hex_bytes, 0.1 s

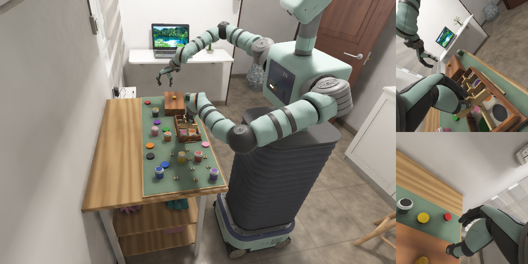R -158 548 1170, 0 100 0, -98 0 22, 50, tips 12 8 105, 20 71 105, 5 71 105. L -6 603 878, -12 99 4, 26 7 -96, 0, tips 13 -33 104, 21 -45 106, 5 -46 105. Base. Camera 695, 4 60 80, 100 -6 0

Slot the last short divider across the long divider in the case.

8008008008008008005FE8008008008008008008008008008048028118098247D2FFF800800800800800800800800800800800800
